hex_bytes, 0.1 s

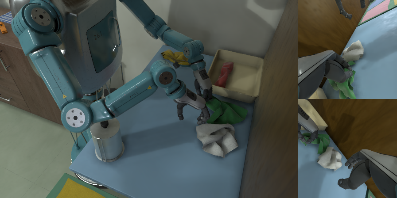R 146 610 531, 0 100 0, 99 0 -16, 47, tips 15 16 124, 21 78 125, 4 78 125. L 231 710 730, 3 100 -6, -51 7 86, 0, tips 17 -44 122, 21 -57 125, 4 -54 123. Base. Camera 1582, 0 70 72, 100 0 0

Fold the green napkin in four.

80080080080080080083A8008008008008008008008008008008097C081880D7F1FFF800800800800800800800800800800800800
